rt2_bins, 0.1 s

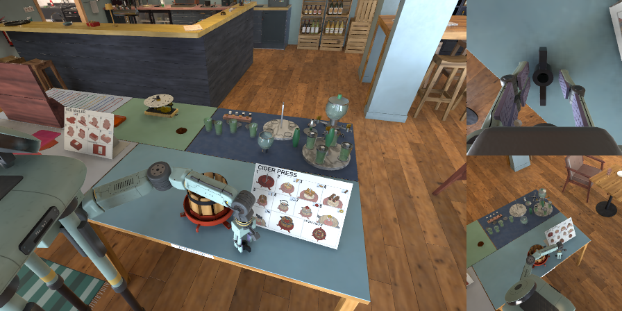R 248 -660 32, 0 0 -100, 64 -77 0, 46. Base. Camera -333 -683 952, 78 7 -62, 6 -100 -4

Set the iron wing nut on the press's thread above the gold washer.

0 127 129 127 128 128 128 157 128 128 128
